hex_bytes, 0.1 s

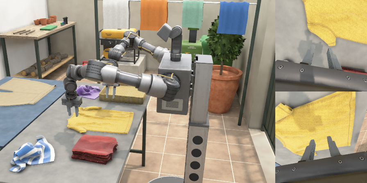R -175 773 1849, -6 96 -27, 98 1 -18, 35. L -380 794 1613, -1 99 16, 98 3 -17, 35. Base. Camera 923, 1 37 93, 100 -1 0

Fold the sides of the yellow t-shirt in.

74D8BE8697FB7C780AAF97F7824836800800800AD7800800800
